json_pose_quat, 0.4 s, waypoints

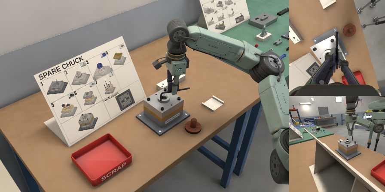R 706 40 167, -1 1 -100, -90 44 1, 4. Base. Camera 81 730 880, 59 -51 -63, -66 -75 -1
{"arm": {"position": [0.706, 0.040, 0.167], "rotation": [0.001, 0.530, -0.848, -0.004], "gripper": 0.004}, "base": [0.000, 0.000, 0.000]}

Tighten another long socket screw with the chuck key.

{"arm": {"position": [0.700, 0.046, 0.153], "rotation": [0.001, 0.579, -0.815, -0.002], "gripper": 0.000}}
